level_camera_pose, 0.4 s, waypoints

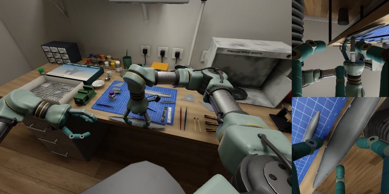R -33 466 387, 0 100 0, -24 0 -97, 65, tips 0 -42 145, 35 20 144, -35 20 144. L -226 410 319, 85 53 3, -30 42 86, 58, tips 0 37 146, 32 -19 147, -32 -19 147. Camera 495, 0 64 77, 100 0 0
R492617347500600500476500403065t500500500i500500500m500500500 L444602330585553503470542586058t500500500i500500500m500500500

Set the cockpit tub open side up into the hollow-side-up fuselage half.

R490612357500600500458500409040t500513488i488494489m511494489 L444602330584553503470542586059
